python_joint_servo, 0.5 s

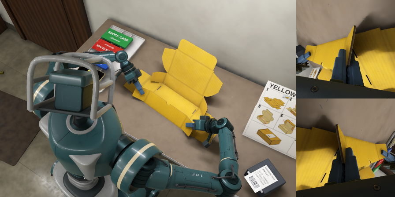R joints 56 52 -81 85 123 -59 -33, 441 -161 46, -12 74 -66, -65 44 62, 2. L joints 48 48 -67 85 114 -63 -28, 442 139 46, -13 -74 -65, 66 43 -62, 2. Torso joints 383. Base. Camera -171 -498 1366, 39 37 -84, 65 -76 -4
right.servo_j([0.985, 0.906, -1.408, 1.486, 2.148, -1.025, -0.572])
right.gripper.move(0.002)
left.servo_j([0.836, 0.830, -1.177, 1.486, 1.983, -1.105, -0.484])
left.gripper.move(0.002)
torso.move(0.383)
base.move(0.000, 0.000, 0.000)

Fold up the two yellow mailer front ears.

right.servo_j([0.868, 0.877, -1.282, 1.389, 2.253, -1.129, -1.249])
right.gripper.move(0.000)
left.servo_j([0.734, 0.791, -1.048, 1.387, 2.078, -1.214, -1.151])
left.gripper.move(0.000)
